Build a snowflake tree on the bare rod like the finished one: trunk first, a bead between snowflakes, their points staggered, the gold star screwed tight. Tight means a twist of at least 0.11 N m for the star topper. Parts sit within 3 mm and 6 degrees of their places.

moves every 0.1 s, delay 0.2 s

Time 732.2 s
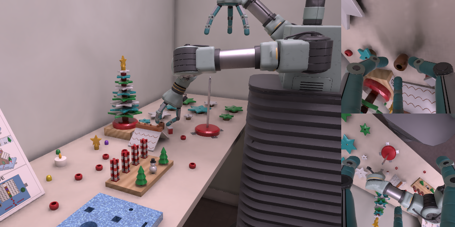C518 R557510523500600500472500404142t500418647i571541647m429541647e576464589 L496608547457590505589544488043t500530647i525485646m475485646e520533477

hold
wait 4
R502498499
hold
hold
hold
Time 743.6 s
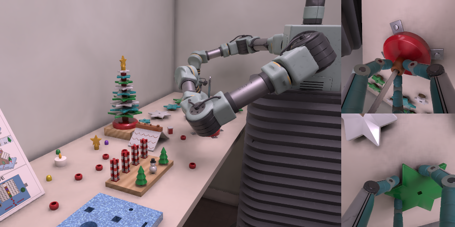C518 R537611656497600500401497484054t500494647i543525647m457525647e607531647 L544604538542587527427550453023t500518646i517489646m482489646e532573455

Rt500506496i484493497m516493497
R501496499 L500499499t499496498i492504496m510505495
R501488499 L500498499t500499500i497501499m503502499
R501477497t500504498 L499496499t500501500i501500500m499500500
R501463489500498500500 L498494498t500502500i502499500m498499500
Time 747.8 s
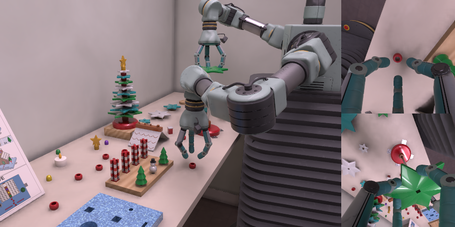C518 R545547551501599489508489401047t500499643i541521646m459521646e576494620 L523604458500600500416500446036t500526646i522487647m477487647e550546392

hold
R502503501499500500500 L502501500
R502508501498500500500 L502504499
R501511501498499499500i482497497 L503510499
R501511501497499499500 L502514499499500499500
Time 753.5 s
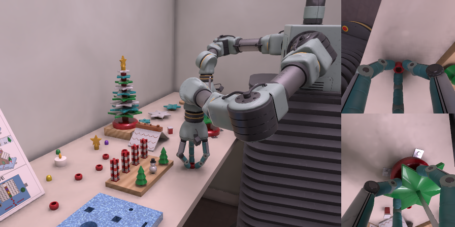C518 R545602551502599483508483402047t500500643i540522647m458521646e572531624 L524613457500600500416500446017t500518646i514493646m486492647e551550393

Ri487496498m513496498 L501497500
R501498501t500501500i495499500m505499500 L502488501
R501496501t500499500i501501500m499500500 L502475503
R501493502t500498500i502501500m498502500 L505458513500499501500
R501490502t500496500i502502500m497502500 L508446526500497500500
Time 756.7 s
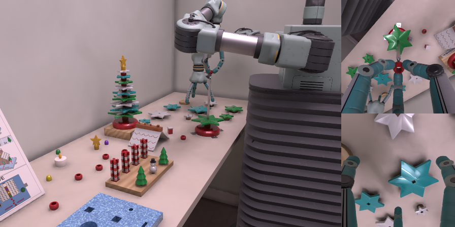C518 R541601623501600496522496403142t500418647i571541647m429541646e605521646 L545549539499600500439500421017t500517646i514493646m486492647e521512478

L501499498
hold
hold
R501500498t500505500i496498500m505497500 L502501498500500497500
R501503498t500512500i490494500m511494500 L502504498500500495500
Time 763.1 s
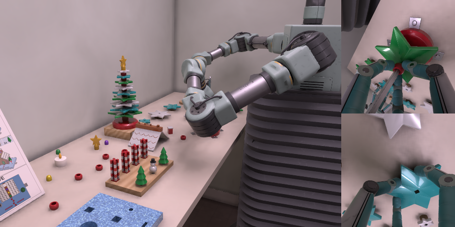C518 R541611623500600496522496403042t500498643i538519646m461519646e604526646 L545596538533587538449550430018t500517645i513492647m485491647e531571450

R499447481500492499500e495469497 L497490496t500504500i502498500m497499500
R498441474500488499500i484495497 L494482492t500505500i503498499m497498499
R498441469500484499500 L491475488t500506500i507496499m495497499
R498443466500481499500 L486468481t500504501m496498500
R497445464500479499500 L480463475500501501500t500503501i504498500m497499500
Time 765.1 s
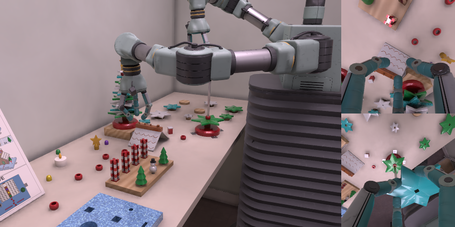C518 R535537550511599501599489498042t500499643i538520646m461519646e571479604 L470587484505600505418507443035t500526647i522487647m478487646e521532435

R500521478 L495532499
R501510490 L501516502
hold
R502499500t500502498 L502500502
hold
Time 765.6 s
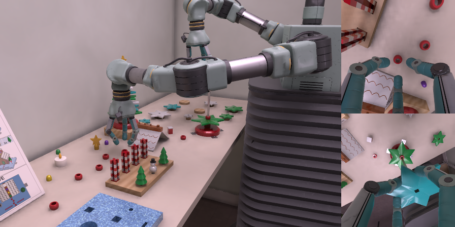C518 R534547537511599501599489509042t500499643i538520646m462520646e565485597 L464604481500600500416500446035t500526647i522487647m478487646e521539438

hold
Rt500502499
hold
R502499502 L502498502
L503498503
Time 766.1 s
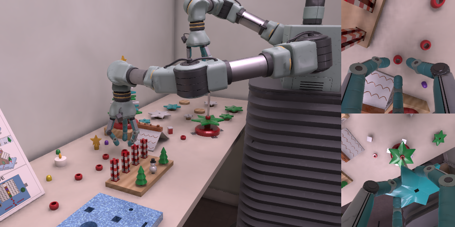C518 R534547537511599501599489509042t500499643i538520646m462519646e564485597 L464604481500600500416500446035t500526647i522487647m478487646e521539438

R502499502
hold
R502499501
hold
hold
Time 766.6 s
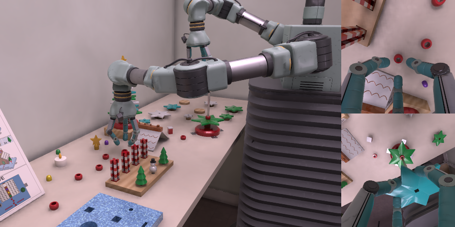C518 R534547538511599501599489508042t500499643i538520646m462519646e565485597 L464604482500600500416500446035t500526647i522487647m478487646e521539439

R501503501500500499500 L501501501
R501508501499500498500m517497496 L501504501
R501512500499500497500 L501510501500501500500
R501513500499500497500i482496496 L501515500
R501511500 L502516500
R501509501 L502514500
R502508501 L502510500
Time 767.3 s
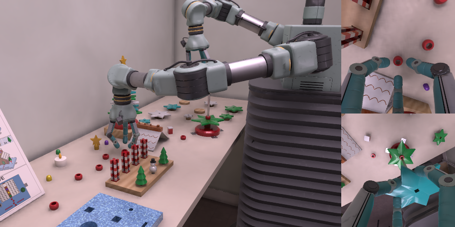C518 R534552537515599500599485509042t500499643i538520646m462520646e563489597 L464609482500600500415500447035t500526647i522487647m478487646e521542440

R502509501 L502507500
R502510501t500501499
R502510501 L501500501
R502506500t500501500
hold
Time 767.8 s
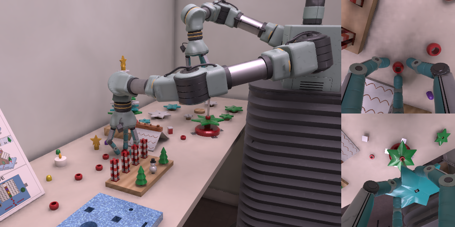C518 R534557538515599500599485509042t500499643i538520646m462520646e562492598 L464613482500600500416500447035t500526647i522487647m478487646e522544441

hold
hold
R501505501 Lt500496500i497502500m503502500
R501513501500499499500 L502498500t500495500i496502500m504502500
R501526501500500498500 Lt500495500i496502500m504502500
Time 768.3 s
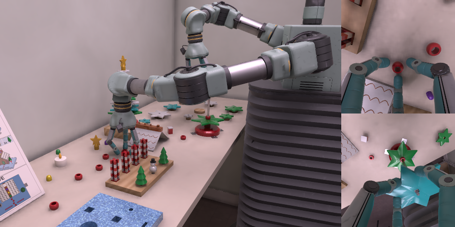C518 R534558537515599500599485509043t500499643i538520646m462520646e561493598 L464613482500600500416500447035t500525647i522487647m478487646e522544441

R501535500500500497500 Lt500495500i496503500m504502500
R501541501m518496496 Lt500495500i496503500m504502500
R501542501 Lt500495500i496503500m504502500
R502543501 Lt500495500i495502500m504503500
R502543501 Lt500499499i498501499m501501499
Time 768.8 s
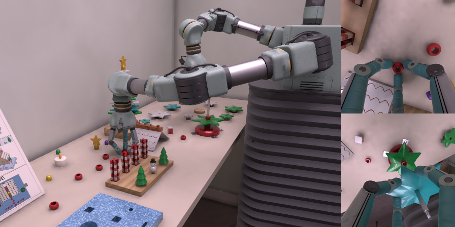C518 R534573537518598500598482509043t500499643i538520646m462520646e558503598 L464613482500600500416500446021t500517647i517491647m483490647e522544441

R502541500 Lt500496498i494503497m505503497
R502538500 Lt500493496i490506494m510506494
R502529500 Lt500491496i489507494m511506494
R502519501
R501509501i482497496 Li490506495m510506495
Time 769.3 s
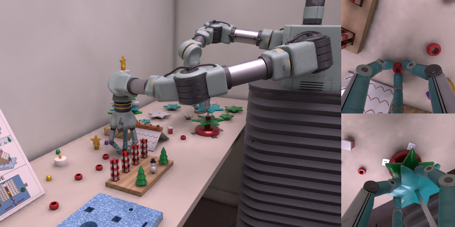C518 R534593537518598500598482509043t500499643i538520646m462520646e555516597 L464613482500600500416500446018t500516646i515491646m485491646e522544441

hold
hold
R502498500
hold
Ri487496498m513496498 L502497501
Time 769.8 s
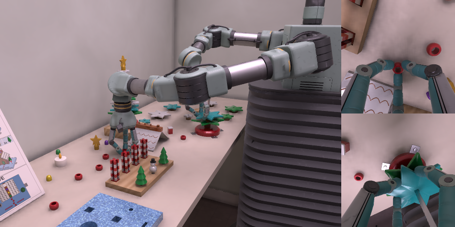C518 R534597538518598500598482509043t500499643i538520646m462520646e555518597 L464613482500600500416500446017t500516646i514491646m485491646e522544441

R501497501t500501500i495499500m505499500 L502488501
R501496501t500499500i501501500m499500500 L503476501e498492501
R500492501t500498500i502501500m498501500 L506459503500499500500
R500489500t500496500i502502500m498502500 L511446506500498500500
R498482500t500495501i503502500m497502500 L520436513500497500500i491507495m509506496
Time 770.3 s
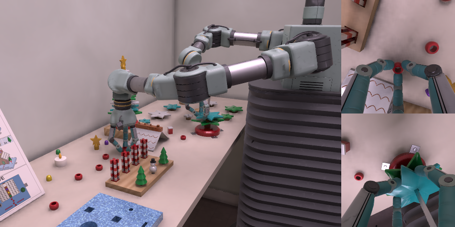C518 R534596538518598500598483509045t500498643i540520647m460520646e555517597 L464608482500600500416500446017t500516646i514491646m485491646e521541439

R495477502500501500500t500477502i509507500m491507500 L529434518499496500500
R485475510501505501500t500464503i516511500m484511500 L536435523499495500500
R475479521502513501500t500460503i521513500m479514500 L541439527500494499500
R464485539504528503500t500460501i523514500m478514500 L546444531500493499500
R460492554505542504500t500467500 L549448533500492499500
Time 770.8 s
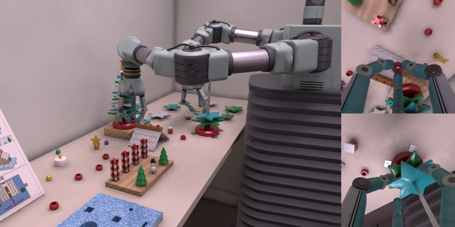C518 R530588539517599500598483505084t500469647i552529647m448529647e556511597 L475579489499600500419499441017t500516646i515492646m485491646e521526435

R462498562506552505500t500468499 L552452536500491499500
R467502561506557505500t500481500m498502500 L555456537500491499500
R471505557505559505500 L558462539500492499500
R473507556504559505500t500496499 L560467539500492499500
R473511558503559505500t500498499 L561473541500492499500
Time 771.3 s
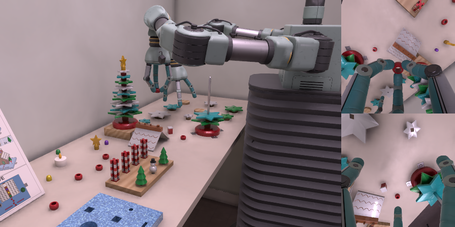C518 R512586564510599498576491435142t500420647i572541647m429541647e561513608 L498557506499600500428499431017t500516646i515492646m485491646e519515442

R472515560502558504500 L562480542500493499500
R473522559501552504500 L563487542501494500500e500495547
R476527553501543503500 L563494542501495500500e502497548
R484527537501527502500 L559500538500496499500e504501549
R492522519501513501500 L552504533500496499500
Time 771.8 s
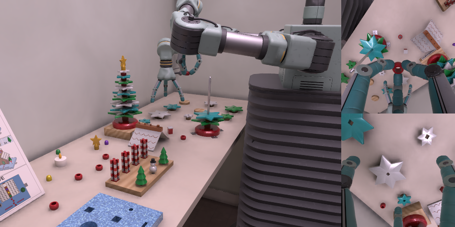C518 R497593591501600496495496400142t500418647i572541647m429541647e563522613 L526547526499600500436499423017t500516646i515492646m485491646e519510462

R498512505 L539505523
L525504515
R501499498500500501500 L513502506
hold
L501499499
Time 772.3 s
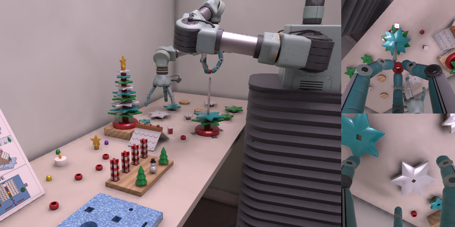C518 R494601599500600497477497403142t500418647i572541647m429541647e563527611 L545549539499600500440499420017t500516646i515492646m485491646e521513478

Lm508507495
hold
hold
hold
R501498498 L501499498
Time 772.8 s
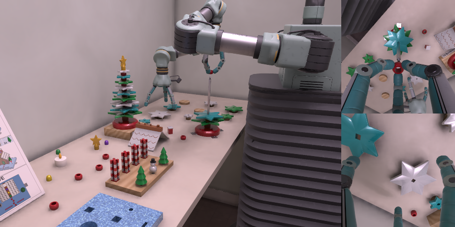C518 R494601598499600496477496403142t500418647i572541647m429541647e563527611 L545549539500600500439500420017t500516646i515492646m485492646e521513478

R501498497 L500499497
hold
hold
hold
R502500499t500504500i497498500m503498500 L501500499497500500500
R502502498t500512500i489494500m510494500 L501501499494500500500
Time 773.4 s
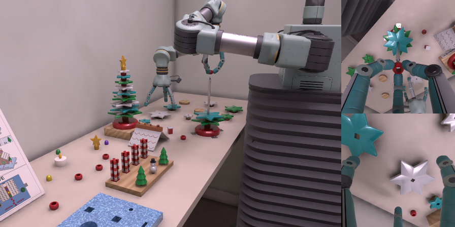C518 R493601598499600496477496403142t500418647i572541647m429541647e563527611 L545549539500600500439500420017t500516646i514492646m485492646e520513478

R502504498t500512500m510494500 L502502499492500501500
R501506498t500510500i491495499m509495499 L502503499492500501500
R501506499t500506500i492495499m509495499 L502504499
R501507499501499500500t500505500i491495500m509495500 L501506499498500500500
R502509499t500505500i490495500m510494500 L501509499
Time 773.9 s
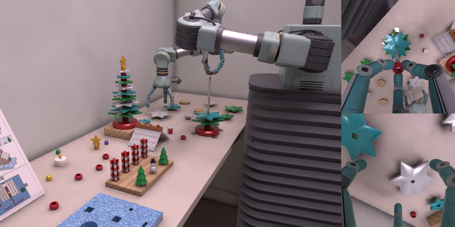C518 R493604598499600496477496403120t500432647i559534647m441534647e562529611 L545550539499600490439492421017t500516646i514492646m485492646e522510481

R502513498t500506500i490494500m511494500 L501510499t500491496i492507496m508507496
R502514499t500507500i492495500m504498500 L501510499
R501513499t500508500i496498500m504497500 L501510499
R501508499t500508500i498499500
Rt500498500i497498500m504498500 L501502498
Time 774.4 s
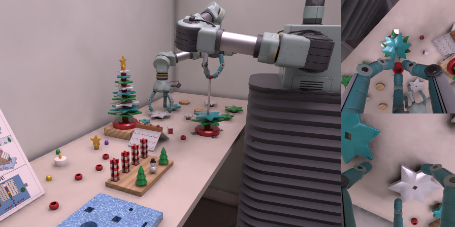C518 R494610598500600497478497403094t500442647i546526647m453527647e562533609 L545555539499599489439491421017t500516646i515492646m485492646e521513482

Rt500501500i490495499m509495499
Ri499500500m501500500
Rt500505500 L501499499
R502498499t500505499i501500500m500500501
Rt500504500i496497500m504497500 L500501498503500497500
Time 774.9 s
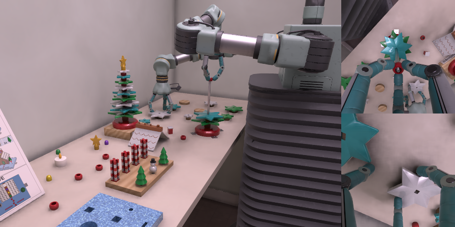C518 R493611598499600497478497403083t500446647i540523647m459524646e562533609 L545556539499599489439491421017t500516646i514492646m484492646e521514481

Rt500505500i496497500m504498500 L500503497508500494500
Rt500505500i496498500m504498500 L499507496513499489500
Rt500505500i495498500m505498500 L498509495517499487500
Rt500505500i495498500 L498510495519499485500
Rt500505500i496498500m505497500 L498511495519498485500
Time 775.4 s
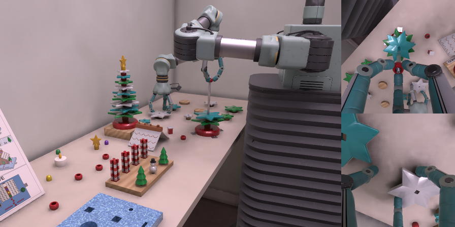C518 R494611598499600497478497403074t500453647i538522647m462522647e562533609 L545558538509600501440506420017t500516646i514492646m484492646e519525474

Rt500505500i500501500m500500499 L498512496519498485500
Rt500505500i500501500m500501500 L499513496519498485500
Rt500505500 L499513496519499484500i490507494m509508495
Rt500505500 L500515497518499485500e517555475
Rt500505500 L501522498e516544484
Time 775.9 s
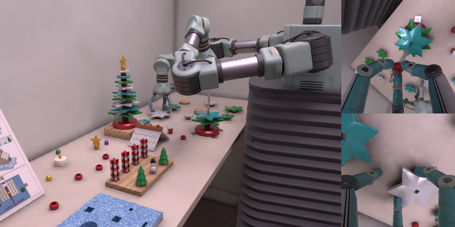C518 R494611598499600497478497403068t500461647i537521647m462521647e562533609 L545563538531590532448544427017t500514645i516492647m485490647e521550458

Rt500505500 L503528500503500497500t500496498i488508493m511507494
Rt500505500 L504533502496501503500
Rt500505500 L504536503492501506500t500498500i486508493m512507494
Rt500505500 L504541502
Rt500505500 L503543501i486506493m512505495
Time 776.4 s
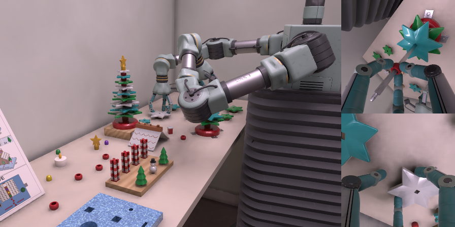C518 R493611597500600497478497403063t500469647i537521647m462522647e562533609 L544574537537583541452555432016t500512644i517492647m484492646e526562454

Rt500505500 L503537500499500501500
Rt500505500 L503527501
Rt500505500 L503514501i487505493m513504494
Rt500505500
Rt500505500
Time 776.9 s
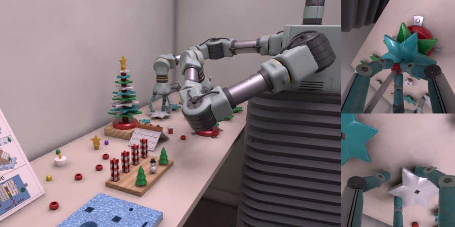C518 R493611598500600497478497403058t500477647i537522647m462522647e562533609 L544590537534586537450550429016t500513645i516492647m484492647e530568452

Rt500505500 L503501501
Rt500505500 Li486504494m513503494
Rt500505500
Rt500505500
Rt500505500
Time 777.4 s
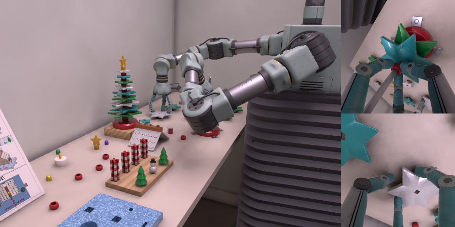C518 R493611598499600497478497403052t500484647i537522647m462522647e562533609 L544591537534586537450550429016t500513645i517492647m484492646e530569452

Rt500505500
Rt500505500 Lt500498499i485504493m513502494
Rt500505500
Rt500501499i498499499m502499499
Rt500503497i493496498m507496498
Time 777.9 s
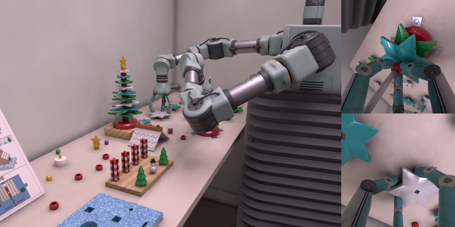C518 R493611598500600497478497403047t500492647i537522647m462522647e562533609 L544591537534586537450550429017t500513644i516491647m484491646e530569452

Rt500506495i487493497m513493497 Lt500499500
Rt500509495i484491496m516491496
hold
hold
Rm516495497 Lt500500501m514501494
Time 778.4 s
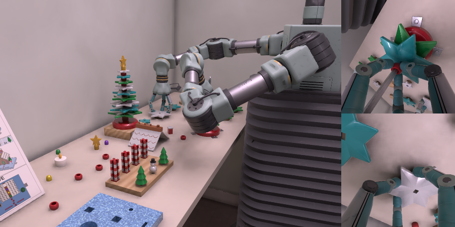C518 R493611598500600497478497403038t500499643i535517646m464518646e562533609 L544591537534586537450550429017t500513644i516491647m484491646e530569452

Ri484495496
hold
hold
R502488500m516495496 L502498500i492502497m507501498
R503476500 L502497500t500499500i500500501m500500501
R505459497500496500500 L501494499t500501500i501499500m499499500
